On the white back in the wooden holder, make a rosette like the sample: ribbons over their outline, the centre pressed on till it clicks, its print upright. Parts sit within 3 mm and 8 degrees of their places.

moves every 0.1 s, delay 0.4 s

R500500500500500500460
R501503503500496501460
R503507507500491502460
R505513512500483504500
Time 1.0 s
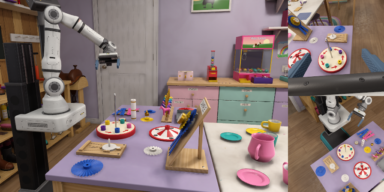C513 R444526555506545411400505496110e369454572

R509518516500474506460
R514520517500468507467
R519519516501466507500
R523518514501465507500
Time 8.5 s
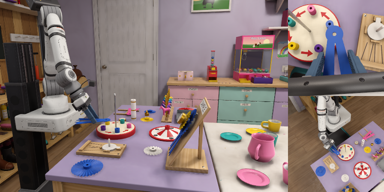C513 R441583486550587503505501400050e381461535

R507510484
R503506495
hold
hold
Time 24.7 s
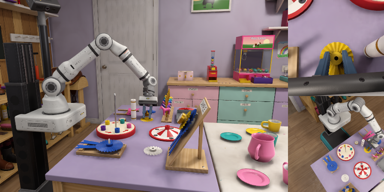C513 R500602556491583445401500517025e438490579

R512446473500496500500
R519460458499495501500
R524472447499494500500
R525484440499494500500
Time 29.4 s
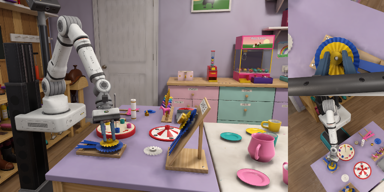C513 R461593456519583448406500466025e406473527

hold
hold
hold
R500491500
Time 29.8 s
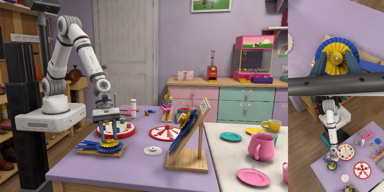C513 R461592456519583448406500466039e406473528

R499480501500499500516
R497466504500498500500
R492458510500497500500
R483462523501495500500
R474471536501493500500
R468482546501492501500
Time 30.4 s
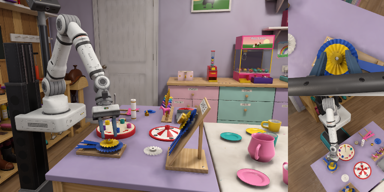C513 R461587456519583448406500465043e404472529

R467490553501491501500
R470496558501489501500
R475498561501488501500
R483500564501488501500
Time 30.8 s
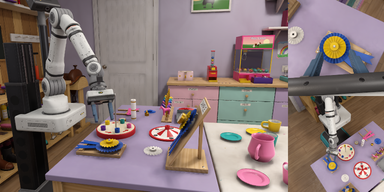C513 R454573467523583450409500458055e392462540

R491501566502488501500
R501502567502488501500
R509502567502488501500
R517504566501488501500
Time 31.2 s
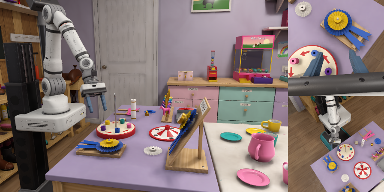C513 R444571492530584455417500444055e377455556

R523506564501488501500
R527511562502489501500
R529516559502490501500
R528525553501491501500
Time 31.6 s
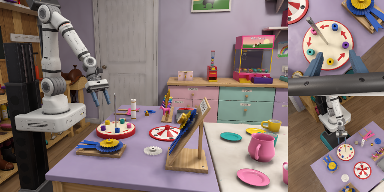C513 R446571518536585462427500431055e367453566

R526531544501493500500
R518533529501495500500
R511530516501496500500
R505523507
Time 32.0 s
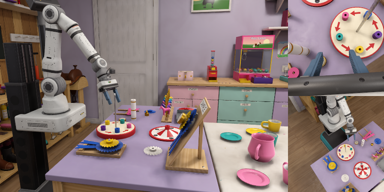C513 R458575542540586468438499421055e373454567

R502516504
R501508502
hold
hold
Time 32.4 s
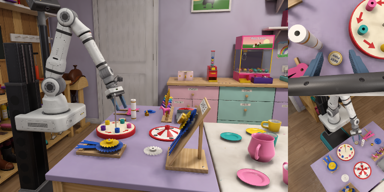C513 R465588552541586471444499417055e390458569

hold
R500502500500497502500
R500505500501493504500
R501507500502487506500
R501507501502483506500
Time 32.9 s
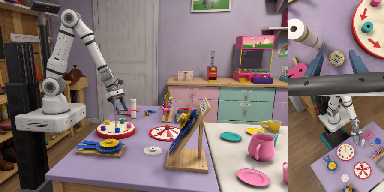C513 R465591553542586472444500417055e395459569

R500506501502480506500
R500505501503479504500
R501504501503481502500
R500503501502485501500
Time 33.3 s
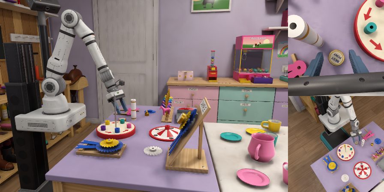C513 R465593553540589477452499412055e397460568

R500502502501487500500
R499503501501487499500
R500504501501483496500
R500505501500480494500
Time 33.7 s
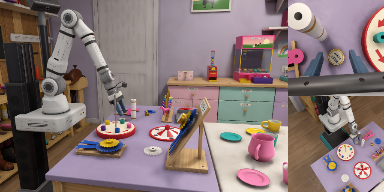C513 R466595553539592492479500402055e398460564

R500506501499477492500
R500508500498479492500
R500511500499486496500
R500514501500492499500
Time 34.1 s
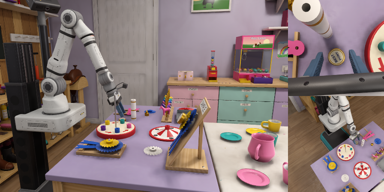C513 R465596554540592501498502400055e399461561

R500512501500497501500
R500509500500499502500
hold
R500501500
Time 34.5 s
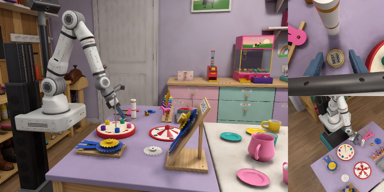C513 R465600554547588512525499403055e403463557

hold
hold
R500500500500500500460
R500500500500500500460
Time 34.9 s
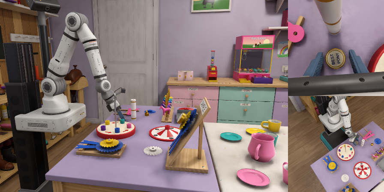C513 R465604555545588513528500404055e407465556

R500500500500500500460
R500500500500500500490
R500500500500500500490
R500500500500500500490
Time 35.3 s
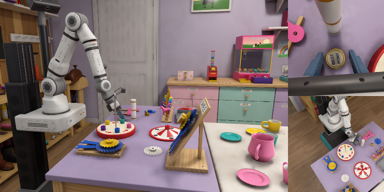C513 R465603555545588513528500404052e407465556

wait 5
R500488500499501497500
R500474499499501494500
R501456497498504492500
R504444493497508490500
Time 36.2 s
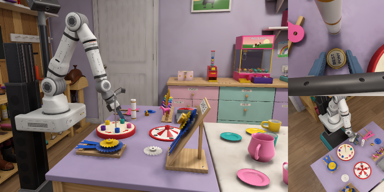C513 R465603555545588513528500404042e407465556

R508438488497513489500
R511439481499516489500
R517444471500520490500
R521451462502524492500
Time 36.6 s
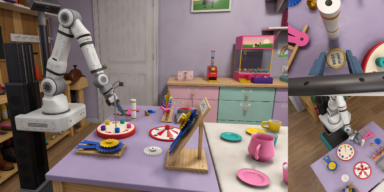C513 R466591554553585509524495403042e397460559

R523461453504528495500
R524470445505530497500
R522480439506532499500
R519487436507534500500
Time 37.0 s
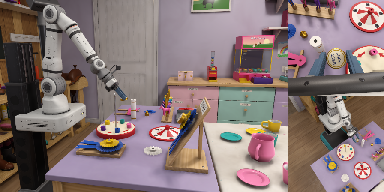C513 R471567544565576492498491400042e374454565

R513493434507535500500
R506497433507535500500
R498500433507535499500
R492503435507536499500
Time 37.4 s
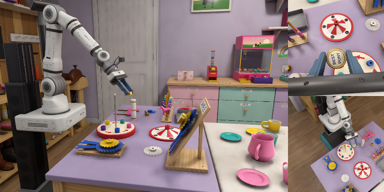C513 R479557521560575471456500410042e375454564

R486506436506536499500
R481510438506536500500
R476517440506534501500
R474525444506533502500
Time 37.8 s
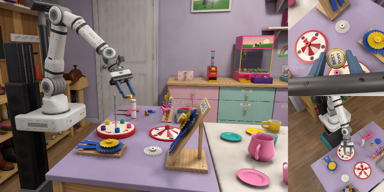C513 R479556495542578454419509442042e385457557

R475537452506530504500
R478546461506526506500
R484550474505520507500
R489547485504514506500
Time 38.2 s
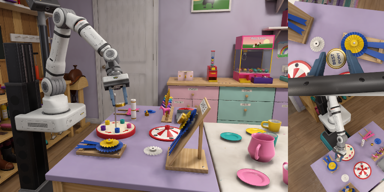C513 R470560470517583446401513489042e394461547

R494537494503508505500
R498526498503504503500
R500513500501502502500
hold
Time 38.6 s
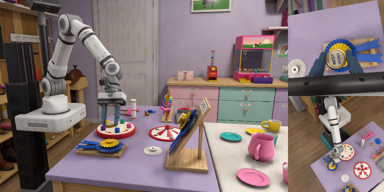C513 R461578456492587452403505524042e406471533

R500500501500500500500
hold
hold
R499501500500501500500
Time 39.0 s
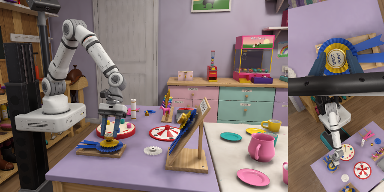C513 R460588455486588455405500530042e412477527

R499503500
R499505499
R500506500
R500506500
R500505500
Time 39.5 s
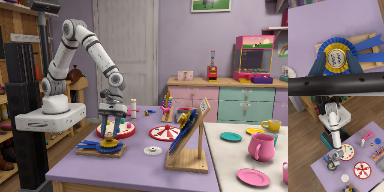C513 R460588456486588455405500530042e412478527

R500503500
hold
hold
R500503500
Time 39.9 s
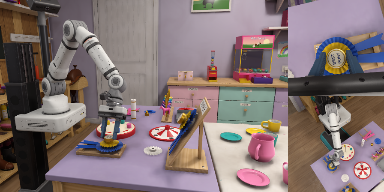C513 R460590455486588455405500531042e413479526

R500505499
R500507499
R500509498
R500511498
R500512498
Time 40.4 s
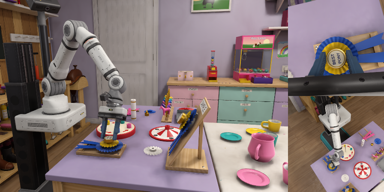C513 R460591455486588455405500531042e414479526

hold
hold
R500509498
R500506499
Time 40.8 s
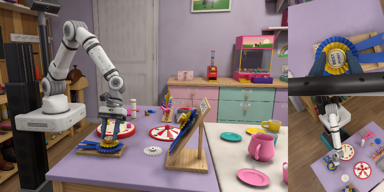C513 R460591455486588455405500531042e414479526

R500504499
R500501500
R500499500
R501498500
R501497500
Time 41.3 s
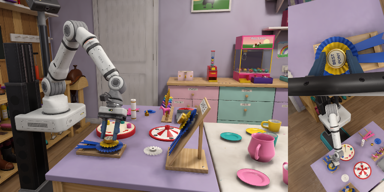C513 R460591455486588455405500531042e414479526

hold
R500498500
hold
hold
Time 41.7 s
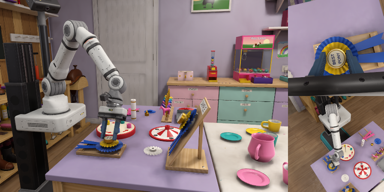C513 R460591455485588455405500531042e414479526

hold
R501501500
R501502500500500500517
hold
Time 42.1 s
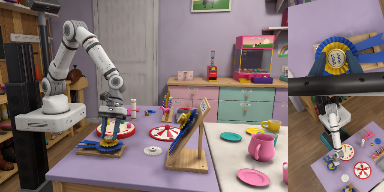C513 R460590455486588455405500531042e413479526

hold
hold
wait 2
R499499500
R499492501
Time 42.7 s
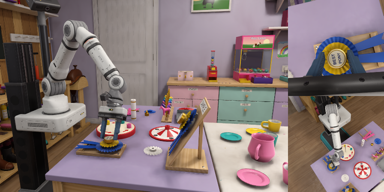C513 R460591455485588455405500531052e414479526

R500483502
R501468505
R502459508
R503457511
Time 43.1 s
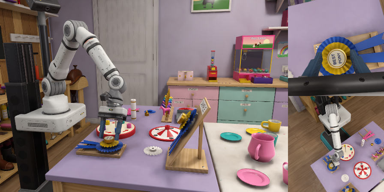C513 R460590455486588455405500531059e414479526

R503464511
R503474509
R502484507
R501492504
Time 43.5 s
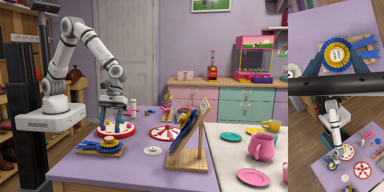C513 R460577458486588455405500531059e409474531

hold
hold
hold
hold
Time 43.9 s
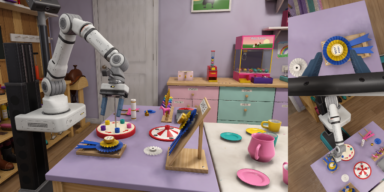C513 R462567461486588455405500531059e406470535

hold
hold
hold
hold
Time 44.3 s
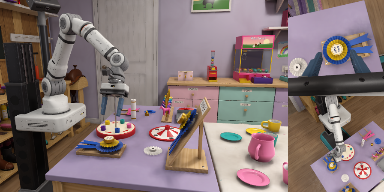C513 R462567461485588455405500531059e406470536

hold
hold
hold
hold
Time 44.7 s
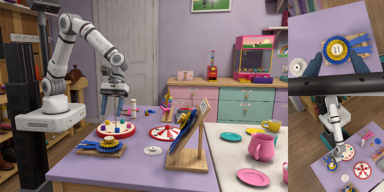C513 R462567461485588455405500531059e406470536

done
